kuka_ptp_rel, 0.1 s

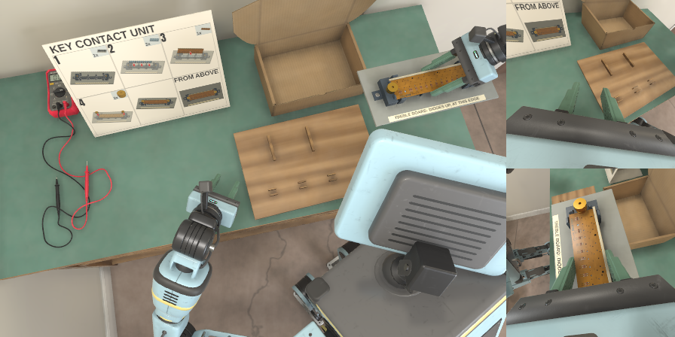R joints 124 84 -48 106 -52 95 -32, 422 -379 254, 26 60 -76, 93 -38 2, 53. L joints 95 49 -34 119 -94 77 1, 534 161 154, 41 -65 -64, -85 -53 -1, 40. Torso joints 281. Base. Camera 348 226 1049, 19 -15 -97, -60 -80 1

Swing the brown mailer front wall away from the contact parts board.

R: PTP_REL {A1 -0.02, A2 -0.10, A3 -0.03, A4 -0.09, A5 -0.07, A6 0.01, A7 -0.01}
R: GRIP(42.9)
L: PTP_REL {A1 0.00, A2 -0.05, A3 -0.04, A4 -0.13, A5 -0.01, A6 -0.01, A7 -0.08}
SET_base({forward -0.3, left -1.8, turn_left -0.09})
